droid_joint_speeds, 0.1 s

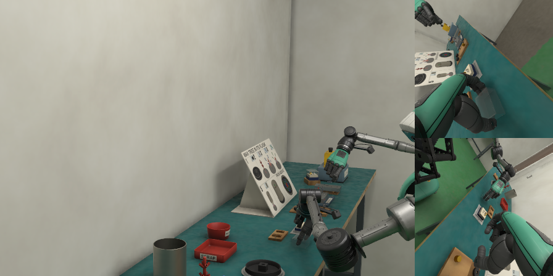R joints 101 77 -84 76 130 -87 -102, 502 -420 153, 30 8 -95, -11 99 5, 15, tips 17 26 106, 17 68 108, 7 43 74, -10 40 66, -22 39 59. L joints 65 27 -63 101 63 -63 -31, 509 -47 25, 33 1 -94, -4 100 0, 56, tips 15 -8 125, 24 -79 126, 6 -79 125, -10 -40 62, -21 -39 56. Torso joints 221. Base. Camera -75 1787 696, 46 -87 -16, -88 -47 1

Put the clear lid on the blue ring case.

[0.00, 0.00, 0.00, 0.00, 0.00, 0.00, 0.00, 0.84, 0.000, 0.000, 0.000, 0.000, 0.000, 0.000, 0.000, 0.000, 0.000, 0.000, 0.000, 0.000, 0.000, 0.000, 0.000, 0.00, 0.00, 0.00, 0.00, 0.00, 0.00, 0.00, 0.57, 0.000, 0.000, 0.000, 0.000, 0.000, 0.000, 0.000, 0.000, 0.000, 0.001, 0.000, -0.017, -0.005, 0.005, -0.012, 0.000, 0.000, 0.000, 0.00]
